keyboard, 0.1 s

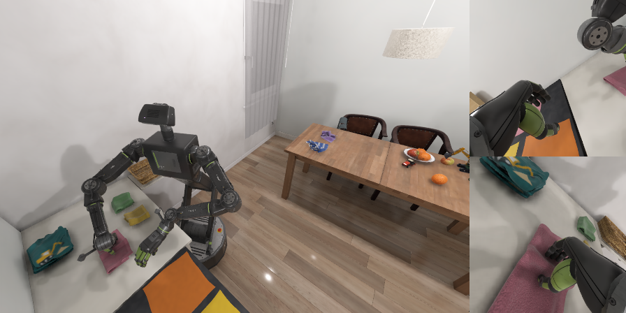R -738 995 512, 0 100 0, -73 0 69, 44, tips 16 23 124, 21 81 126, 4 83 124, -13 84 121, -27 85 109. L -446 856 404, -26 91 -33, 55 42 72, 52, tips 15 -14 124, 21 -80 125, 4 -81 125, -13 -81 122, -27 -83 109. Base. Camera 1774, -2 58 81, 100 4 0

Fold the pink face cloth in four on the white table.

R> x13 index 0 -1 0 middle 0 -2 0 ring 0 -3 0 little 0 -2 0
